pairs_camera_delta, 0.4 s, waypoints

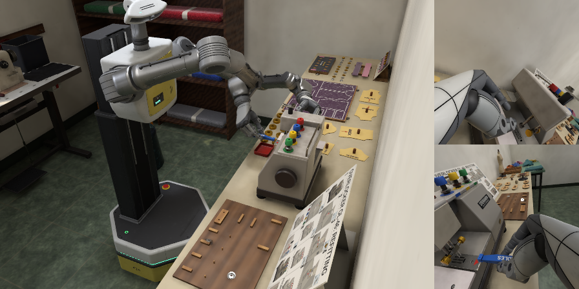R 173 -33 1426, 63 76 16, -50 55 -67, 2, tips 16 35 134, 18 58 135, 7 49 68, -11 40 64. L 335 -94 1426, -58 65 -49, -79 -31 53, 7, tips 16 -34 134, 17 -67 135, 7 -47 80, -11 -43 71. Base. Camera 894, -4 -83 -55

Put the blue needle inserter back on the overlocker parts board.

R: position x=-57 y=+40 z=-50 rotation rx=+0.3 ry=+0.3 rz=+1.4 grip=-2 thumb thumb_x=+7 thumb_y=+45 thumb_z=-24 index index_x=+8 index_y=-38 index_z=-24 middle middle_x=+0 middle_y=+0 middle_z=+0 ring ring_x=+0 ring_y=+0 ring_z=+0 | L: position x=+0 y=+1 z=+0 rotation rx=+0.1 ry=+0.0 rz=+0.0 grip=+1 thumb thumb_x=+0 thumb_y=+0 thumb_z=+0 index index_x=+0 index_y=-1 index_z=+0 middle middle_x=+0 middle_y=+0 middle_z=-1 ring ring_x=+0 ring_y=+0 ring_z=+0 | base forward=+0 left=+0 turn_left=+0.0
